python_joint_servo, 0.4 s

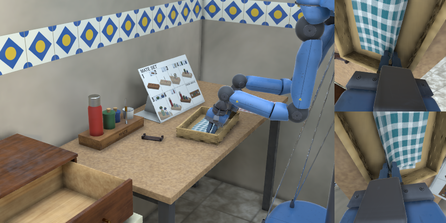R joints -41 16 85 -10 -86 -56, 489 93 25, 31 4 -95, 94 12 31, 13. L joints 15 -4 110 2 -88 -98, 462 308 26, 31 4 -95, -94 -11 -31, 13. Torso joints 690. Base. Camera -364 2011 866, 49 -79 -36, -85 -53 0
right.servo_j([-0.722, 0.275, 1.482, -0.172, -1.494, -0.982])
right.gripper.move(0.013)
left.servo_j([0.261, -0.078, 1.918, 0.042, -1.529, -1.707])
left.gripper.move(0.013)
torso.move(0.690)
base.move(0.000, 0.000, 0.000)

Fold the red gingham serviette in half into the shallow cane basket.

right.servo_j([-0.719, 0.288, 1.472, -0.159, -1.522, -0.987])
left.servo_j([0.262, -0.064, 1.912, 0.042, -1.565, -1.707])
